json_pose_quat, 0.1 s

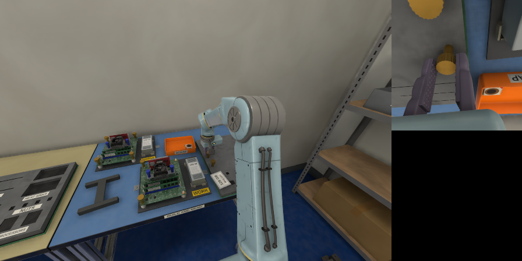R 553 -50 37, 0 0 -100, -8 100 0, 24. Camera 26 160 527, 82 -23 -53, -28 -96 0
{"arm": {"position": [0.553, -0.050, 0.037], "rotation": [0.002, -0.040, 0.999, 0.001], "gripper": 0.024}}

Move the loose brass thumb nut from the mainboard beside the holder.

{"arm": {"position": [0.553, -0.050, 0.036], "rotation": [0.001, -0.040, 0.999, 0.002], "gripper": 0.032}}
